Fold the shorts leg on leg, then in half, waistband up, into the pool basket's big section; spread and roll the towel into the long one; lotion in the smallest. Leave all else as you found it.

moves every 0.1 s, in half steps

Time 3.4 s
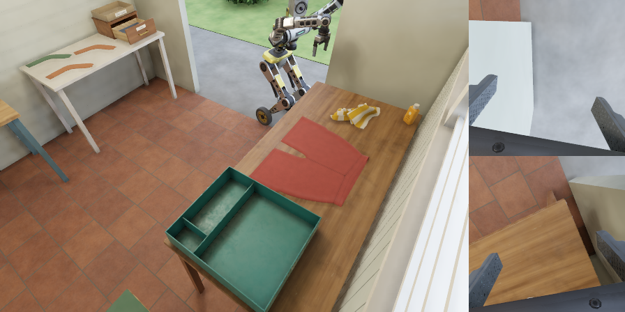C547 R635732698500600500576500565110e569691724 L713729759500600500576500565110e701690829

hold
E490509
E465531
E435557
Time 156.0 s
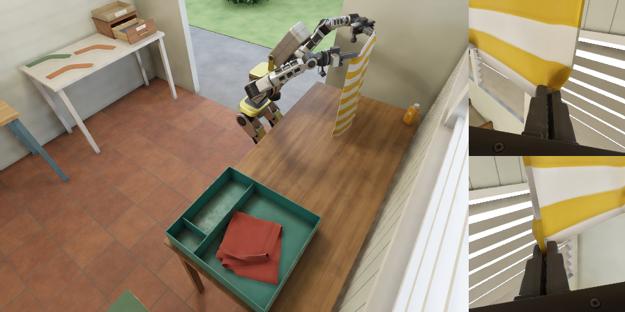C547 R634656549599496511490514599003e516694541 L669657598519496402597486520003e641693713

hold
hold
hold
hold
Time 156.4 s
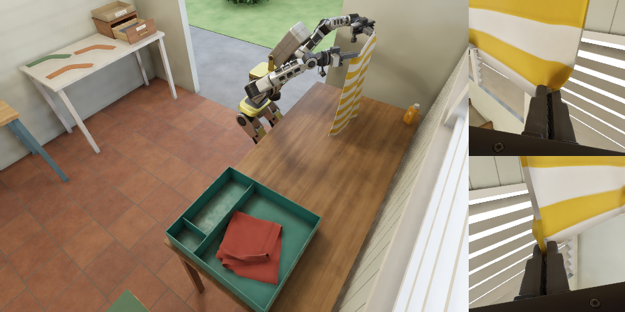C547 R634656549599496511490514599003e516694541 L669657598519496402597486520003e641693713

hold
hold
hold
hold
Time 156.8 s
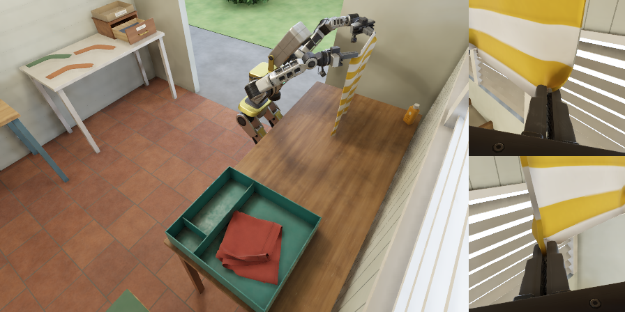C547 R634656549599496511490514599003e516694541 L669657598519496402597486520003e641693713

hold
hold
hold
hold
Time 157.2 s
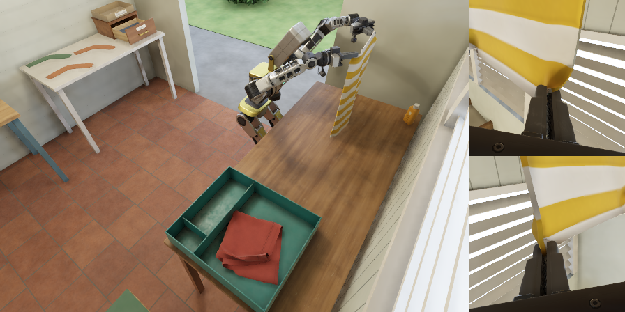C547 R634656549599496511490514599003e516694541 L669657598519496402597486520003e641693713

hold
hold
hold
hold
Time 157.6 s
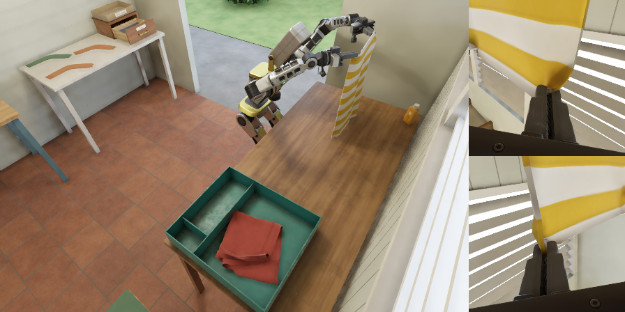C547 R634656549599496511490514599003e516694541 L669657598519496402597486520003e641693713

hold
hold
hold
hold
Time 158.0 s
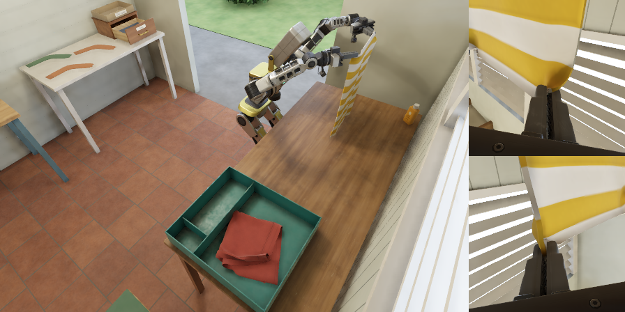C547 R634656549599496511490514599003e516694541 L669657598519496402597486520003e641693713

hold
hold
hold
hold
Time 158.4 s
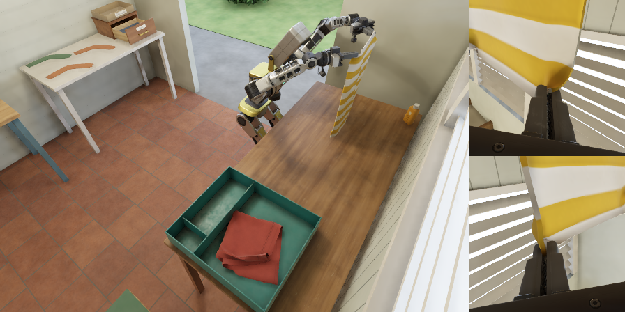C547 R634656549599496511490514599003e516694541 L669657598519496402597486520003e641693713

hold
hold
hold
hold
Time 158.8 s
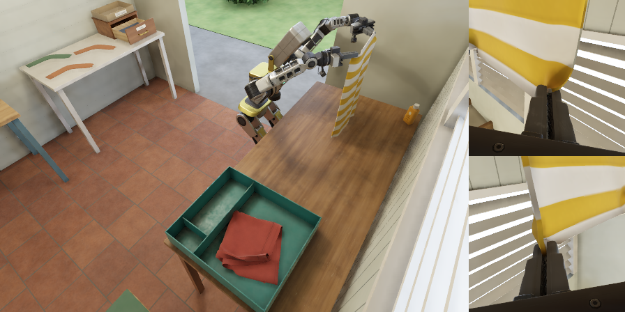C547 R634656549599496511490514599003e516694541 L669657598519496402597486520003e641693713

hold
hold
hold
hold
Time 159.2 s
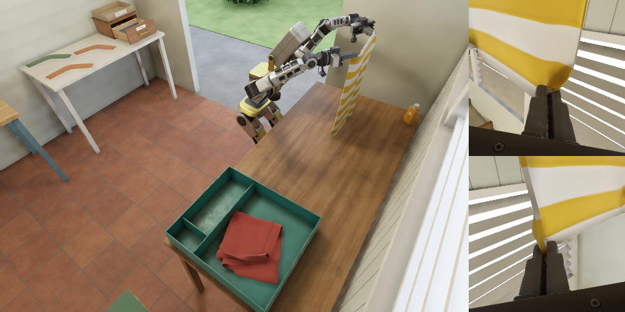C547 R634656549599496511490514599003e516694541 L669657598519496402597486520003e641693713

R512500486502506496500 L517498490497494500500
R525498476502510493500 L530496480493490498500
R533500470501512492500 L535496473492490499500
R531498471501512492500 L536496475492490499500
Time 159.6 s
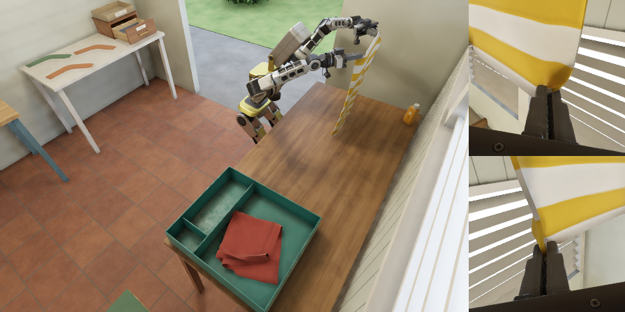C547 R639656545599491505496514599003e519692542 L674656593524492403596487525003e641691710

R531498471501512492500 L536496475490488497500
R530498470501512492500 L536496475490488497500
R530498470501512492500 L536494475492488499500
R531498471501512492500 L536496475492490499500
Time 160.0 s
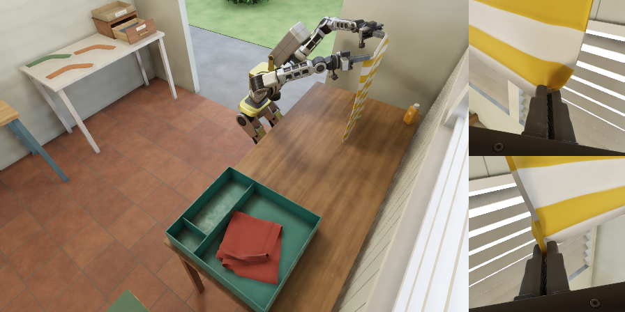C547 R645655541599486499503513599003e523688545 L680656588530486406594487531003e640687704

R531498471501512492500 L536496475490490497500
R531498471501512492500 L536496475493488498500
R530498470501512492500 L535494473493488498500
R530498470501512492500 L535494476490488497500
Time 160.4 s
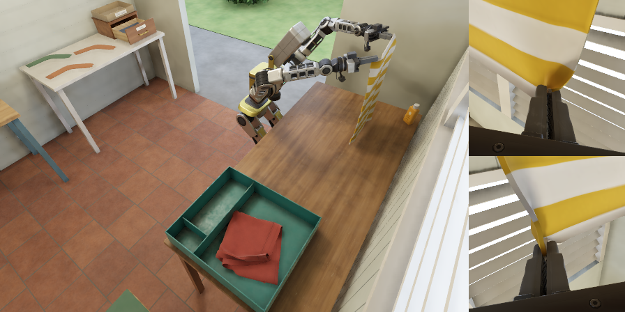C547 R652654535597479491512512599003e529685549 L687655582536480409591488539003e639685696

R530498470501512492500 L536498475490488497500e494490459
R528498471501512492500e534494512 L536496475492488499500e499496458
R528502474501512494500 L534498479493488498500e499496463
R526504475501512494500 L530502483495490496500e499498468
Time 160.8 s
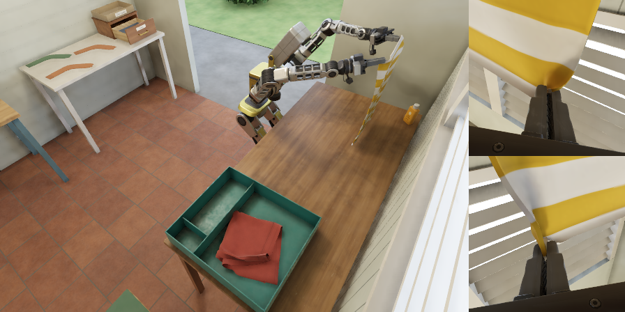C547 R659654530595474484519511598003e536684551 L694654576542474413588489545003e639684688

R523504477501510494500 L528502487495490496500e500500470
R523506477501510494500 L528504484496490498500e501502472
R522506476499510496500 L528504484496490498500e503502470
R521506479499510496500e529504505 L528502487494488499500e503504470
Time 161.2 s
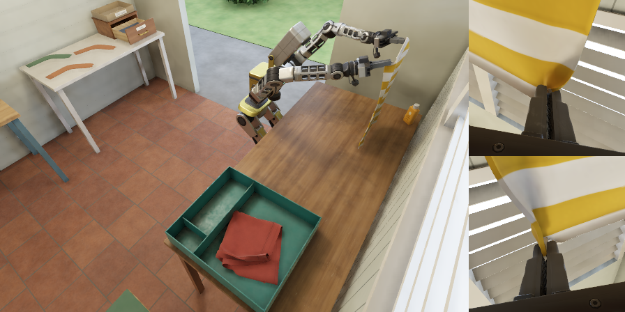C547 R664655526593471479525511596003e542684553 L699655573546471416586490550003e640685682

R521506479502510496500e529508505 L526502485496488498500
R522506476501510494500e532506509 L528504484496490498500
R522504476499510496500e532506509 L528502487496490498500e507512470
R523504477499512496500e532508509 L528502487494490499500e508514471
